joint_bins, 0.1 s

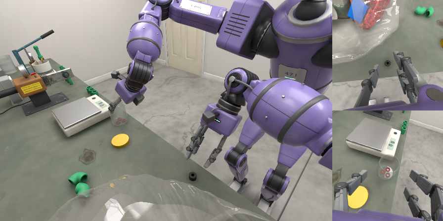R joints -34 126 48 108 -111 84 133, 536 -491 126, 7 -64 -76, -99 -11 0, 110. L joints 103 42 -70 128 47 -97 -68, 514 -73 103, 48 -13 -87, 11 -97 20, 46. Torso joints 304. Camera 818 138 538, -53 -62 -58, -73 68 -7

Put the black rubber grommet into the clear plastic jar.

128 128 128 128 128 128 128 219 127 126 124 124 124 130 124 91 128
